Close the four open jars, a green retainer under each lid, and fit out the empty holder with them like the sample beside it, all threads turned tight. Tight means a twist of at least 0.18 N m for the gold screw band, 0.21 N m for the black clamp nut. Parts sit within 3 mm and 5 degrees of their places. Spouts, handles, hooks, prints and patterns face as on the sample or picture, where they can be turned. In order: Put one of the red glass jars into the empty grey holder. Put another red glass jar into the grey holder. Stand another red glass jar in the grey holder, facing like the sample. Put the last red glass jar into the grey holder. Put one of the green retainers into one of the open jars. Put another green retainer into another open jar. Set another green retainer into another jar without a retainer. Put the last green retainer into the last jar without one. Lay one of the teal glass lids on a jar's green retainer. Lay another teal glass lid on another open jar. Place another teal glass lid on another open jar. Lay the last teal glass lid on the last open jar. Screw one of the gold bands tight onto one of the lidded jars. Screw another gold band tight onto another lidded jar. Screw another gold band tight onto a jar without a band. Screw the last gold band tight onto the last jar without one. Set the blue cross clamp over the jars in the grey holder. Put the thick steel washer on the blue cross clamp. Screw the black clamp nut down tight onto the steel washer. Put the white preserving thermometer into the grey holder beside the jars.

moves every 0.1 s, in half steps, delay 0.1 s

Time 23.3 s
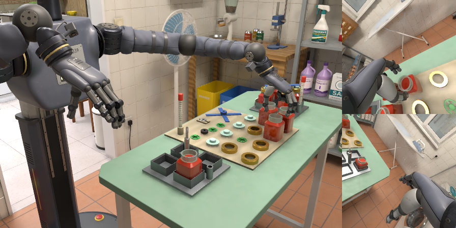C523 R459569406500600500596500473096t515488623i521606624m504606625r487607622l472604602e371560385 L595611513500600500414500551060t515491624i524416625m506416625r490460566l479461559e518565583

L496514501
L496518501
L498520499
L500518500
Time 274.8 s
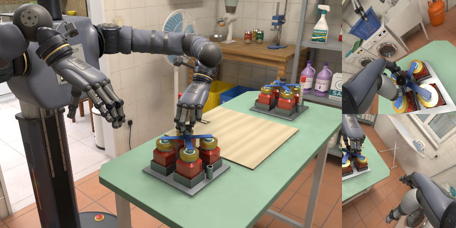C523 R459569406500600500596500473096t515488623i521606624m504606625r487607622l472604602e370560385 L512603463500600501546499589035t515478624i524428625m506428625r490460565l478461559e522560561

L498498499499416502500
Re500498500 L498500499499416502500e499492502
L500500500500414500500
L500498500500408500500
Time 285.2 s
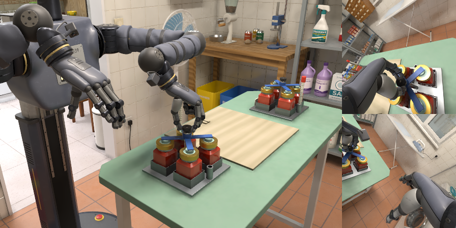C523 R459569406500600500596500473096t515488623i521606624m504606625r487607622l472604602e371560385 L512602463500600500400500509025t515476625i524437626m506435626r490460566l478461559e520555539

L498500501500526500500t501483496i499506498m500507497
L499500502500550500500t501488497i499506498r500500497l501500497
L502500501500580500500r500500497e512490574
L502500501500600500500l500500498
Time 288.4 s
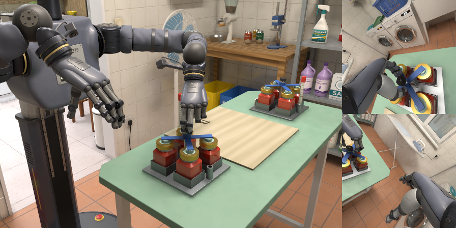C523 R459569406500600500596500473096t515488623i521606624m504606625r487607622l472604602e371560385 L512603463500600500501500600036t516479624i524427626m507428625r490459565l479460559e521559566

L500500500500408500500r500500501l500501501
L500500500500402500500
L501498498500396500500
L501498498500392500500
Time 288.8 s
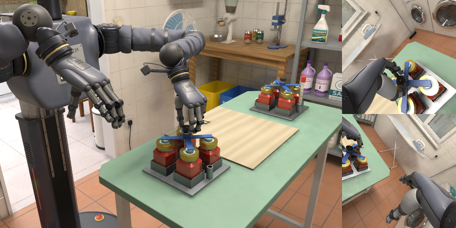C523 R459569406500600500596500473096t515488623i521606624m504606625r487607622l472604602e371560385 L512603463500600500436500577036t516479624i524427626m507428625r490459566l478461560e522558561

L501500498500394500500t499496501i500506500m500505500e492500404
L499500498501412498500e490490418
L498500499502438499500t499496500i500506500m500506500e490476439
L499500502502468501500t500494500i500506500m500506500
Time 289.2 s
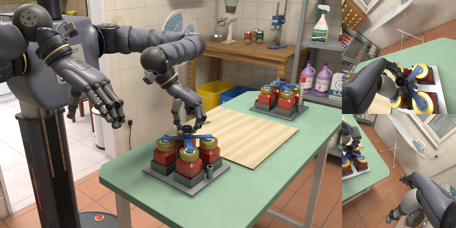C523 R459569406500600500596499473096t515488623i521606624m504606625r487607622l472604602e371560385 L511603463500600499402501517028t515476625i524433626m507432626r490459566l478461560e520558543

L501500502502490501500t500499500i500506500m500506500
Lt500499500i500502500m500501500
Lt501491498i499503499m499503498r500500499l501499499
L498500501502504501500t501484496i499505498m499505497r500500497l501500497
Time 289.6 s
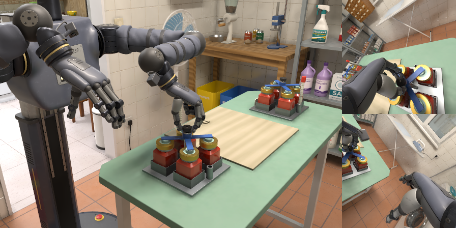C523 R459569406500600500596499473096t515488623i521606624m504606625r487607622l472604602e371560385 L512603463500600500400500509025t515476625i524436626m507435626r490459566l478461560e520555539

L499500502500522500500t502480494i498508497m499508496l501500497
L501500502500546500500r500500497l501500497
L501500502500570500500i498510497m500509497r500500497l501500497e512492568
L502500501500588500500t500482495i499510497
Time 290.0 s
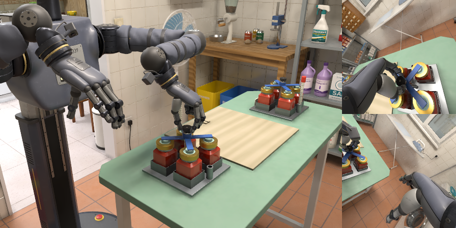C523 R459569406500600500596499473096t515488623i521606624m504606625r487607622l472604602e371560385 L511603463500600500408500540022t517473624i523436625m506436625r490460562l479461556e521555548

L502500501500598500500t499482495r500500497l500500498
L501500502499600502500t498482495l500500498
L501500502498594501500r500499497l500500498e498498564
Re502502501 L502500501498588499500e498488545
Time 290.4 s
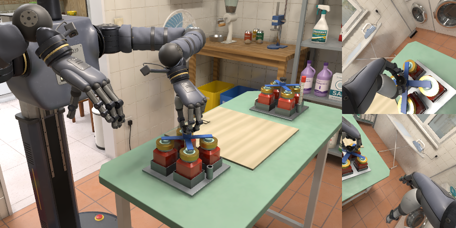C523 R459569406500600500596499473096t515488623i521606624m504606625r487607622l472604602e371560385 L511603463500600501457499590021t516473624i524436625m506436625r490460559l479461553e522555564

L502498501498586499500r500499498l500499498
L502500501499584502500
L504500501499582502500
L504500501499584502500t498483495r499499499l500499499
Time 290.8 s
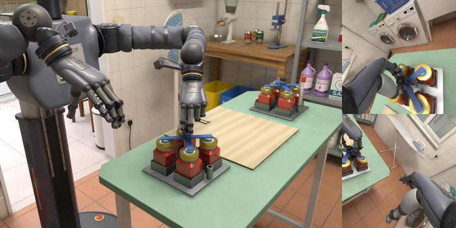C523 R459569406501600500596499473096t515488623i521606624m504606625r487607622l472604602e371561385 L511603463500600501511499599021t516472624i524436625m506436625r490459557l479460552e522555566

L504500501500588500500
L504500501500592500500
L504500501499596502500e497512429
L504500501499600502500
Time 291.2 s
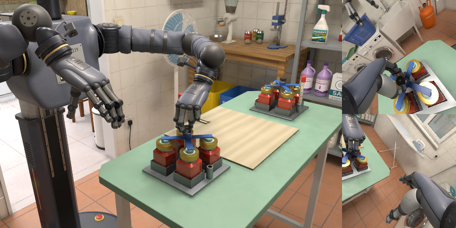C523 R459569406501600500596499473096t515488623i521606624m504606625r487607622l472604602e371561385 L511603463500600500570500572021t516472624i524436625m506435625r490458556l478459551e522560558

L502500499500596500500t498488497i499507498m500506498r500499499l500499500
L502500499500578500500t500497499i500502499m500502499r500499500l500499500
L502498501500554500500t500501500i500499500m500499500r500501500l500501500
L502498501500528500500t500502500i500498500m500498500r500501500l500501500
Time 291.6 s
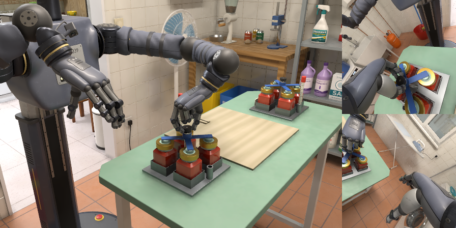C523 R459569406501600500596499473096t515488623i521606624m504606625r487607622l472604602e371561385 L512603463500600500599500517023t516473624i525435625m506434626r490457556l478458551e520561541

Lt500503500i500497500m500497500
Lt500505500i500495500m500496500r500500501
L500500500500496500500i499494500m500494500r500501504l501502502
L500500500500478500500i499496500m500496500l501501505e506494523
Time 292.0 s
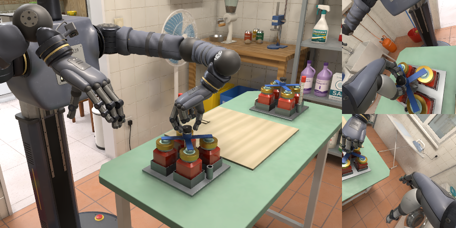C523 R459569406500600500596499473096t515488623i521606624m504606625r487607622l472604602e371561385 L512603463500600500600500510031t516477624i525430626m506430626r490458557l478459551e519561537

L500500500500456500500t499501500i499499500r500501507l501501504
L499500502500430500500l501500503
L499500502500410500500r500500504l500499503
L499500502500402500500r500500502l500500503e508490588
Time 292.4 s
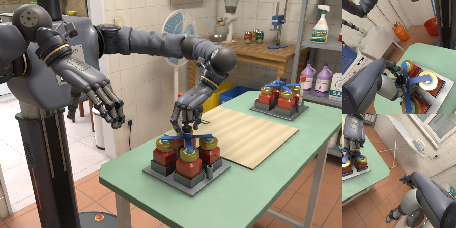C523 R459569406500600500596500473096t515488623i521606624m504606625r487607622l472604602e371561385 L512603463500600500588500548036t515478624i524428626m506427626r490460564l479461556e521560546

L499498502500402500500r500500502
L498498499498408499500
L498500499498414501500l501500501
L498500499499416502500e499470533
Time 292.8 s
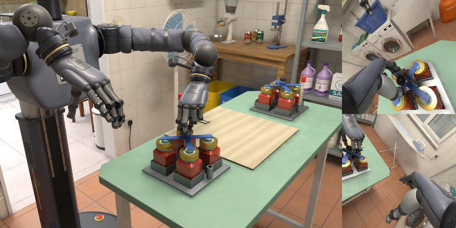C523 R459569406500600500596499473096t515488623i521606624m504606625r487607622l472604602e371561385 L512603463501600500535499594036t515479624i524428626m506427626r490460566l478461559e522557563

L498500499499418502500
L498498499500420500500e502494501
L500500500500418500500
L500500500500414500500
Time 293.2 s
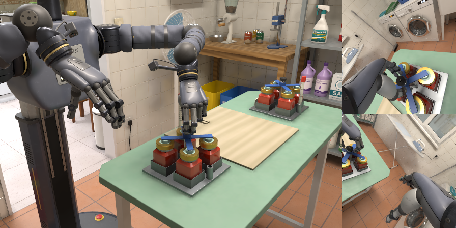C523 R459569406500600500596499473096t515488623i521606624m504606625r487607622l472604602e371561385 L511603463500600500475500597036t515479624i524428626m506427626r490460566l479461559e522553566

L501500498500408500500e503492447
L501500498500402500500
L501500498500400500500
L501500498501404498500t500496500i500505500m500505500e489496406
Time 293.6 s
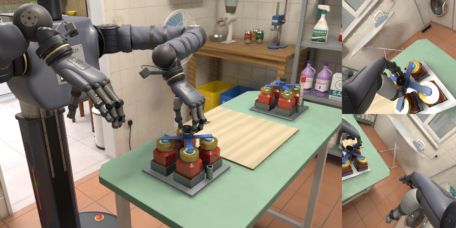C523 R459569406500600500596499473096t515488623i521606624m504606625r487607622l472604602e371561385 L512603463499600499419500558036t515479624i524428626m506427626r490460566l479461559e522553556

L500500500502422499500t500495500i500506500m500506500
L499498502502444501500i500506500m500506500
L499500502502470501500t500501500i500506500m500506500
Li500506500m500506500
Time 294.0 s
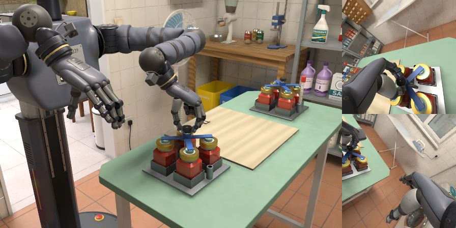C523 R459569406500600500596499473096t515488623i521606624m504606625r487607622l472604602e371561385 L512603463500600499401500511027t515475624i524434626m506433626r490460566l479461559e520553541

L500500500502498501500i500506500m500506500
Lt501493499i499503499m500503498r500500499
L498502499500504500500t501485497i499506498m500505497r500500497l500500498
L496502501500522500500t502478494i498509496m500508495
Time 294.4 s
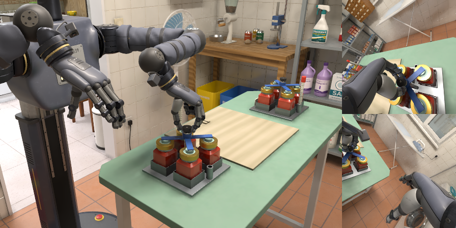C523 R459569406500600500596500473096t515488623i521606624m504606625r487607622l472604602e371561385 L512603463500600500400500510023t515475624i524437626m506436625r490460565l479461559e520553539

L498500501500544500500t502476493i498512496m500511495r500500497l501500497
L499500502500570500500t502477493i498514495m500513495r500500497e511490565
L499500502499590502500r500500497l501499498
L499500502499598502500t502477493r500500497l500500498
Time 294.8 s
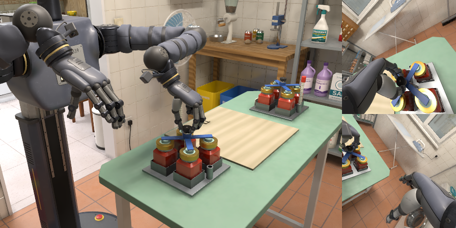C523 R459569406500600500596500473096t515488623i521606624m504606625r487607622l472604602e371561385 L512603463500600500412500547021t515473624i524437625m506437625r490460562l479461556e521552547

L499500502500598500500r500500497l500500498
Re500500500 L499500502500594500500e499498562
Re502500501 L499500502499588502500r500499497l500499498e498488545
L499500502498582501500
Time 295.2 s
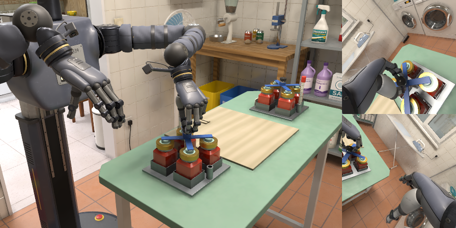C523 R459569406500600500596500473096t515488623i521606624m504606625r487607622l472604602e371561385 L512603463500600501472499596021t515473624i525437625m506437625r490460559l479460553e522552565

L499500502498580499500
L501500502500580500500r500499499l500499499
L501500502499582502500e501542475
L501500502499584502500e500550463
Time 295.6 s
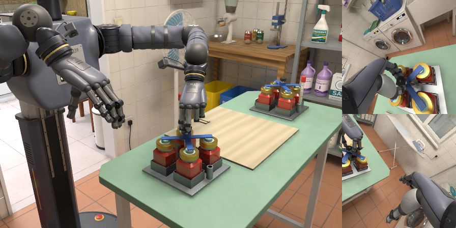C523 R459569406500600500596499473096t515488623i521606624m504606625r487607622l472604602e371561385 L511603463501600500524500597021t515473624i525437625m506437625r490459557l478459552e522554566

Re500496500 L501500502502590501500r499499499l500499499
L501500502502596501500
L504500501502600501500
L504500501500600500500t502479494i497512496m499511495r500499500
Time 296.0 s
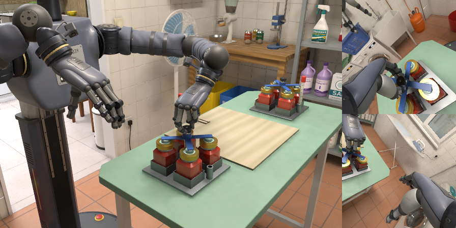C523 R459569406500600500596499473096t515488623i521606624m504606625r487607622l472604602e371561385 L511603463500600500580500560021t515473624i525437625m507437625r490458556l478458551e522562554

L504500501500586500500t500491498i499506498m500505498
L504500501502566501500t500501500i501500500m500499500r500501500
L502500501502538501500t499502500i500499500m500498500r500501500
L502500501502516499500t499503500i500498500m500498500
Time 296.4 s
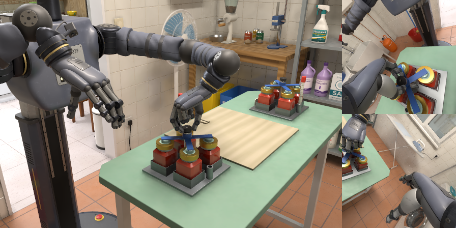C523 R459569406500600500596499473096t515488623i521606624m504606625r487607622l472604602e371561385 L511603463499600499600501507024t516474624i525435626m506435626r490458556l478458551e519562537

L501500502t499504500i499497500m500497500e499490496
Lt500505500i499493500m500493500r500501502l501502502
L501500502500484500500t500503500i499494499m500493499r500501506l500501502
L500500500500462500500t500501500m500496499r500501505l501502505
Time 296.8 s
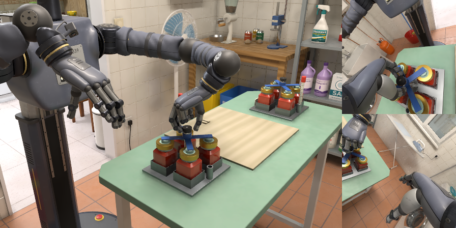C523 R459569406500600500596499473096t515488623i521606624m504606625r487607622l472604602e371561385 L512603463500600500600500508036t515479624i524428626m506428626r490459558l478459552e519561536

L500500500500438500500i500499500l500501503
L499500502500416500500m500501500r500500502l501502504e514504581
L499500502500402500500r500500502
L499498502498400499500r500500502l501501503
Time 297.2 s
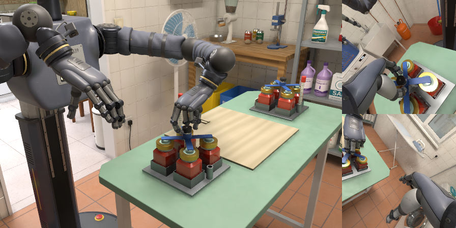C523 R459569406500600500596500473096t515488623i521606624m504606625r487607622l472604602e371560385 L512603463501600501584499554037t515479624i524427626m506427625r490460562l479461556e521562547

L498498501498404501500r500500502e503484576
L498498499498410501500r500500502
L498500499500412500500r500500502l500499501
L498500499500414500500
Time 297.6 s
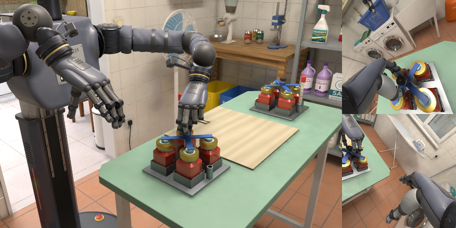C523 R459569406500600500596500473096t515488623i521606624m504606625r487607622l472604602e371560385 L512603463500600500529500596036t515479624i524427626m506428625r490460565l479462558e522559563

L498500499498416501500
L500498500498416501500l500500501
L500498500500412500500
L501500498500408500500
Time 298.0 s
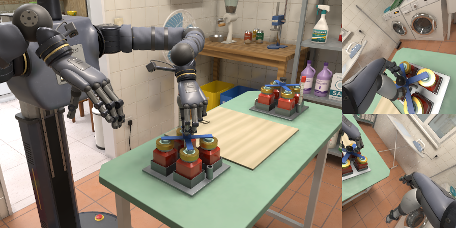C523 R459569406500600500596500473096t515488623i521606624m504606625r487607622l472604602e371560385 L511603463500600500467500594036t515479624i524427626m506428625r490460566l479461559e522556566

L501500498500402500500
L501500498502400501500
L501500498502400501500t500498500i500503500m500501500
L500500500502414499500t500495500i500506500m500504500
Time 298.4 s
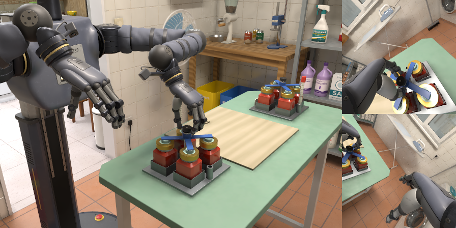C523 R459569406500600500596499473096t515488623i521606624m504606625r487607622l472604602e371560385 L511603463499600499413500549036t515479624i524427626m506428625r490460566l479461560e522556553

L500500500502434499500i500506500m500504500e488492432
L500500500502460501500t500496500i500506500m500504500
L499500502500484500500t500496500i500506500m500504500
L499500502t500501500i500506500m500504500
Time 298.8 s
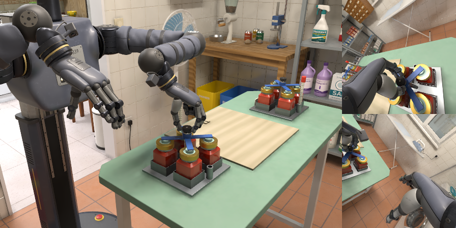C523 R459569406500600500596499473096t515488623i521606624m504606625r487607622l472604602e371561385 L511603463500600500400500509027t515475624i524434626m506432625r490460566l479461560e520556540

Li499502499m500504500
Lt500498500i499504499m500501500
L498502499502514501500t501487497i498507498m500503499r500500499l500500499
L498500501502534501500t502479495i498512497m500508497r500500497l501500497e506490529
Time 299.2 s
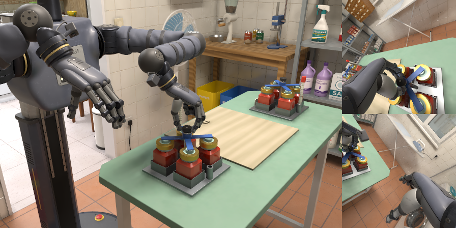C523 R459569406500600500596499473096t515488623i521606624m504606625r487607622l472604602e371561385 L512603463500600500401500512024t515475625i524436626m506435625r490460566l478461560e520556540

L499500502500558500500t502475492i498514495m499511495
L499500502500580500500t501483495i498512496m500508496r500500497l501499497
L499500502499592502500t501481494i498513496m500508497r500500497l501500497e508498583
L499500502499594502500t501478493i498514495m500509496l500500498
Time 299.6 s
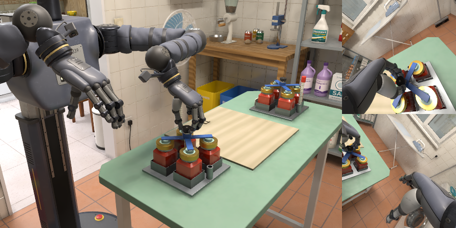C523 R459569406500600500596500473096t515488623i521606624m504606625r487607622l472604602e371560385 L511603463500600501422499562021t516473624i524437626m506436624r490460562l479460556e522555554

L499498502498580499500t501477492i498515495r500500497l500500498
L500498500498562499500i497515495m500510496l500500498
L502498501498552501500r500499497l500499498
L502498501499548502500t500478493i497514495l500499498
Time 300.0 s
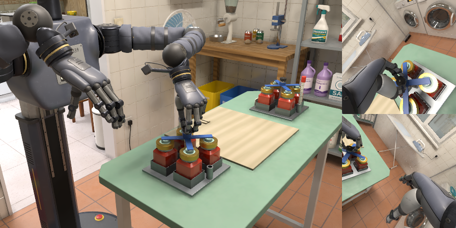C523 R459569406500600500596500473096t515488623i521606624m504606625r487607622l472604602e371560385 L511603463500600500458500591021t516473624i525437626m506436624r490460559l479461554e522555563

L500498500500546500500t499484496i498511497m500506498r500499498l500499498e499496516
L500498500500546500500t499481494i497513496m499507497r500499498
L500500500500548500500t499478493i497514495m499508497l500499499
L500500500500548500500t499477493i497515495m500509497r499499499
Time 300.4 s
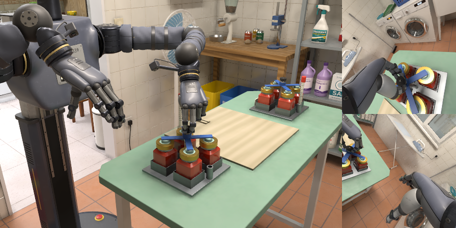C523 R459569406500600500596499473096t515488623i521606624m504606625r487607622l472604602e371560385 L511603463500600500496500600021t517473624i524437626m505437624r490458556l478459551e522556567

L501498502500548500500r499499499
L502498501498548499500t497477493
L500500500500548500500
L499500502500548500500
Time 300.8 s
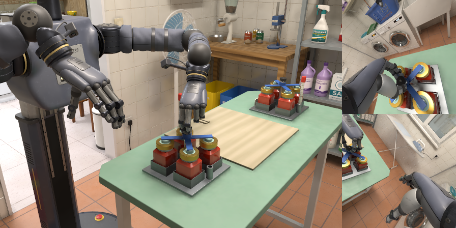C523 R459569406500600500596499473096t515488623i521606624m504606625r487607622l472604602e371560385 L512603463500600500527500596021t519473624i524436626m506437625r490458556l478459551e522558566

L499500502500534500500t494477492r500499500
hold
hold
L499500502501534498500t493478492e500502477
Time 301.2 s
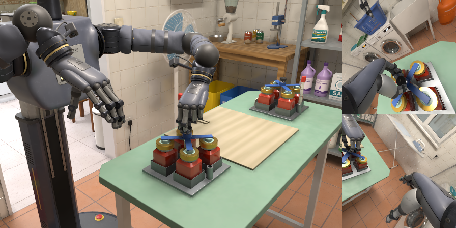C523 R459569406500600500596499473096t515488623i521606624m504606625r487607622l472604602e371560385 L512603463499600500544500590021t519472624i523436626m506437625r490457556l478459551e522560562

L499500502500560500500
L499500502500544500500t492478492i498517494
L499500502500518500500
Lt491478492m500507497
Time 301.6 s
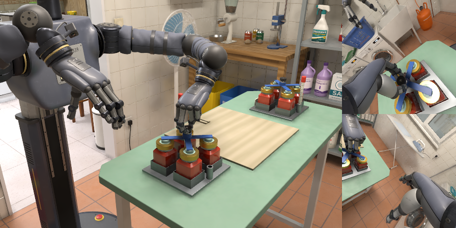C523 R459569406500600500596500473096t515488623i521606624m504606625r487607622l472604602e371560385 L512603463500600500567500574021t519472624i524436626m506438625r490457556l478459551e522561557

hold
L499500502500506500500t490478492
L499500502500532500500
L499500502500554500500
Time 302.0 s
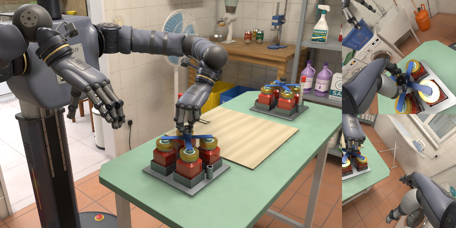C523 R459569406500600500596499473096t515488623i521606624m504606625r487607622l472604602e371560385 L512603463500600500574501567021t518472624i524435626m505437625r490457556l478459551e521562554

L499500502500542500500
Le500492485
L498498508502506499500t500481494i498518494m501504498
Lt506484496i498518494
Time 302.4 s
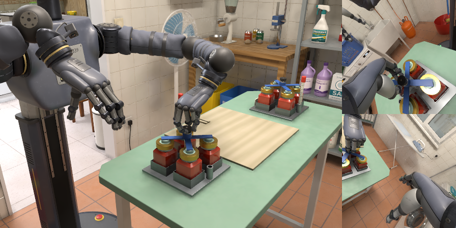C523 R459569406500600500596500473096t515488623i521606624m504606625r487607622l472604602e371560385 L512603462500600500585501552015t505468622i524436626m506440624r490457556l478459551e521561549

Lt507484496
R501498504 L499498510500500500500t505488497i497514496m500502499
Lt501496499i498505499m500501500
Lt499500500i499499500m500499500
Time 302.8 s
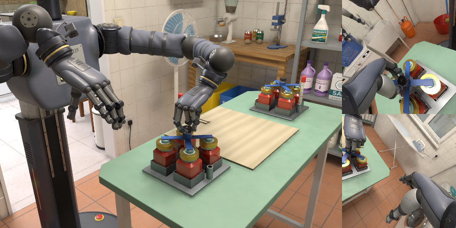C523 R459569406500600500596500473096t515488623i521606624m504606625r487607622l472604602e371560385 L512603462500600499585501552016t507469623i525435626m506440624r490457556l478459551e521561549

L497496510t499502500i500498500m500498500
Lt499503499i500498499m500497499
L498498506t500504499i500497499m500497499
R498498501 Lt505511501i500491499m500491500r500502503l500500503
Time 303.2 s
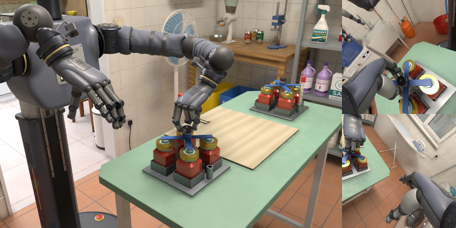C523 R459569406500600500596500473096t515488623i521606624m504606625r487607622l472604602e371560385 L512603463500600500586501552023t505471622i524432626m506435624r490457556l478459551e521561550

Lt508510502i500493500m500489501r500503504l500501503
Lt507506502i499496500r500502507l501502506
Lt506498501i499502500m500500501r500501507l501502506
Lt503493501i499506500m500504500l501501505
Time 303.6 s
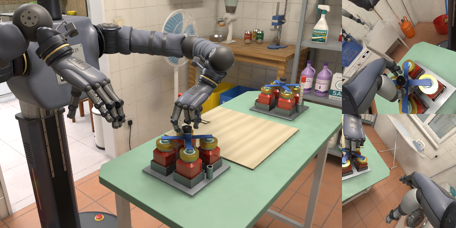C523 R459569406500600500596499473096t515488623i521606624m504606625r487607622l472604602e371560385 L512603463500600500585500552041t512481624i524425626m506424625r490460562l478460556e521561550

Lt502494500i500506500m500505500r500500503
Lt501495500i500506500m500505500
Lt500495500i500506500m500505500
Li500506500m500505500
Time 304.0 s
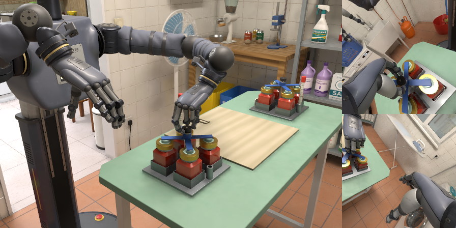C523 R459569406500600500596499473096t515488623i521606624m504606625r487607622l472604602e371560385 L512603463500600500585500552028t515474624i524432626m506430625r490460566l479461559e521561550

Lt500501500i500501500m500505500
Lm500505500
Lt500496499i500504499m500501499
Lt501487497i499509498m500505498r500500498l500500499
Lt502480495i499512497m500508497r500500497l500500497
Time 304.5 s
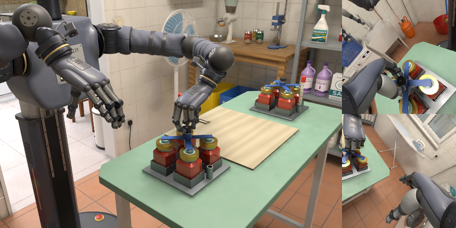C523 R459569406500600500596499473096t515488623i521606624m504606625r487607622l472604602e371560385 L512603463500600500585500552024t515474625i524434626m506435625r490460566l479461560e521561550

Li498511497m500508497l501500497
Lr500500497
Lr500500497l501499498
Ll500500498
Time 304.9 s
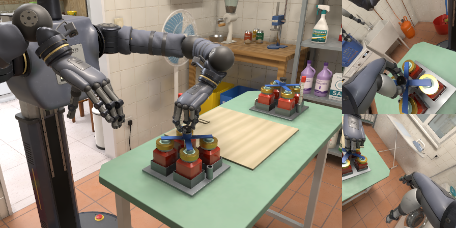C523 R459569406500600500596499473096t515488623i521606624m504606625r487607622l472604602e371560385 L512603463500600500585500552022t515472625i524435626m506435625r490460562l479461556e521561550

L500500500r500500497l500500498
L500500500500518500500l500500498
L500500500500540500500r500499497l500499498
L500500500500552500500l500499498
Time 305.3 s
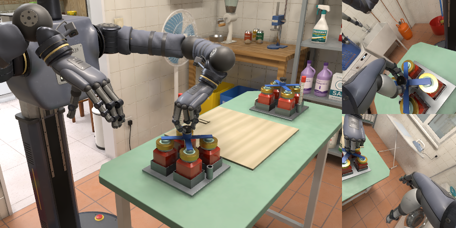C523 R459569406500600500596499473096t515488623i521606624m504606625r487607622l472604602e371560385 L512603463500600500590500544021t516472625i524435626m506435625r490460559l479460554e521561548

L499500502500554500500t500480493i498513496m500508496r500499498l500499498
R499500502 L499500502500540500500t497477492i498514496m500508497r500499498
Lt495476491i498515495m500508497l500499499
Lt493476491i499516495r500499499
